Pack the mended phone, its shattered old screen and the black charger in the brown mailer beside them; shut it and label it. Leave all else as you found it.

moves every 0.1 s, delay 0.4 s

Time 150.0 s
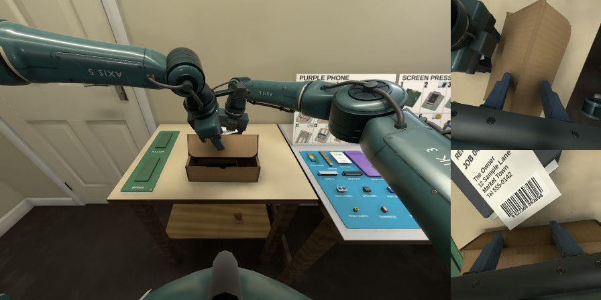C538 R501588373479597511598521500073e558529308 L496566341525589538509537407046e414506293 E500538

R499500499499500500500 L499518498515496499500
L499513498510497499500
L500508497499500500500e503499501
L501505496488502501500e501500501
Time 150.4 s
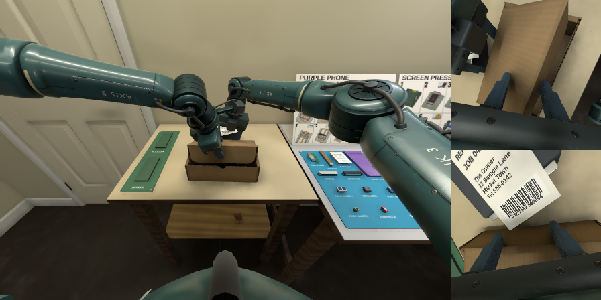C538 R501588373479597511598521500073e558529308 L496575342523586545511544411047e415508295 E500538

L503504495481504500500e500506503
R500498500 L504505494477505500512
R502487503 L503506496476506499500
R506474506501500500500 L502507497477506499500
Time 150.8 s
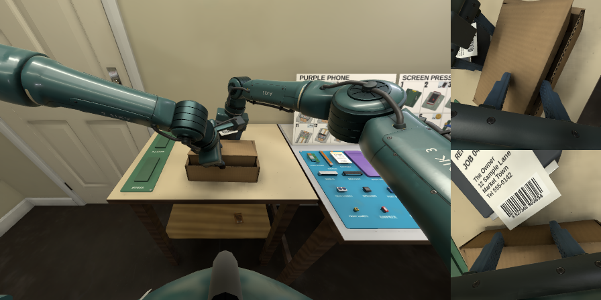C538 R501588373479597510598521500073e558529308 L496579340522583552512550414047e416508295 E500538

R512466508502498500500 L500506498478506499500
R521466508504496500500e511481496 L500506498480506500500
R534475507508493499500 L500505498484505500500
R542484506512488499500 L500505499489503500500
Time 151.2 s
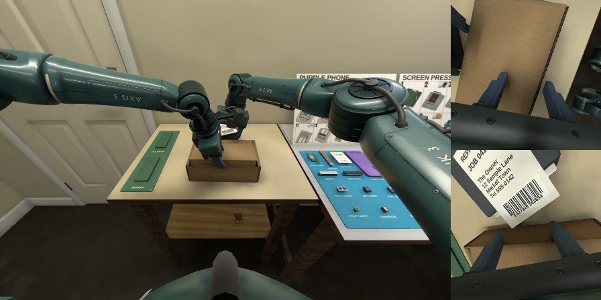C538 R501584374479597510598521500073e558528308 L497581338525594521505520402060e416512297 E500538

R538492505515482496500 L501507499
R524496503517477492487 L500505499
R509499501517474488500 L498495500501500500500
R500501500518472485500 L494483501503499501500
